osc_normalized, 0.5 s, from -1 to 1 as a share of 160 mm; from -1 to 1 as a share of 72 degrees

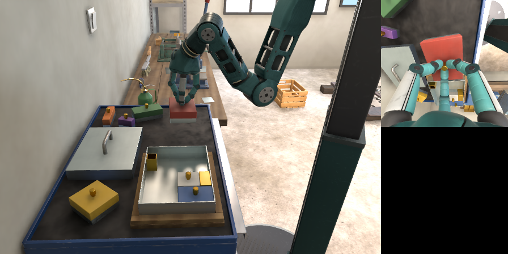R 360 182 1107, 7 4 -100, -99 13 -6, 8, tips 0 -12 153, 11 6 152, -11 6 153. Base. Camera -39 927 1485, 39 -78 -49, -89 -45 0

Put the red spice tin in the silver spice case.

[-0.259, 0.820, 0.034, 0.054, -0.014, -0.025, 1.00, 0.000, 0.000, 0.000, 0.000, 0.000, 0.000, 0.000, 0.000, 0.000, 0.000, 0.000, 0.000]
